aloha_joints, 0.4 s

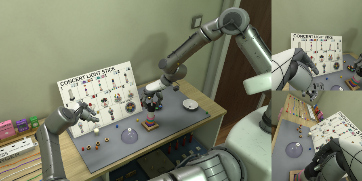R joints 134 26 -141 101 -146 -5 -66, 606 1 158, 0 0 -100, 63 77 0, 38, tips 14 21 134, 26 75 136, 7 75 136, -11 44 71. L joints 36 81 -32 91 -55 50 -172, 608 323 246, -11 -69 -71, -99 16 0, 13, tips 15 -30 134, 16 -71 135, 7 -47 80, -11 -43 71. Torso joints 646. Base. Camera -137 686 986, 64 -50 -59, -60 -80 3
[0.623, 1.415, -0.554, 1.591, -0.960, 0.874, -2.999, 0.13, 0.015, -0.030, 0.134, 0.016, -0.071, 0.135, 0.007, -0.047, 0.080, -0.011, -0.043, 0.071, 2.342, 0.449, -2.454, 1.758, -2.556, -0.088, -1.152, 0.37, 0.014, 0.021, 0.134, 0.026, 0.075, 0.136, 0.007, 0.075, 0.136, -0.011, 0.044, 0.071, 0.646, 0.000, 0.000, 0.000]

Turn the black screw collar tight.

[0.623, 1.415, -0.554, 1.591, -0.960, 0.875, -2.999, 0.12, 0.015, -0.030, 0.134, 0.016, -0.071, 0.135, 0.007, -0.047, 0.080, -0.011, -0.043, 0.071, 2.342, 0.449, -2.454, 1.758, -2.556, -0.088, -1.152, 0.20, 0.015, 0.041, 0.130, 0.025, 0.068, 0.133, 0.007, 0.067, 0.132, -0.011, 0.044, 0.067, 0.646, 0.000, 0.000, 0.000]
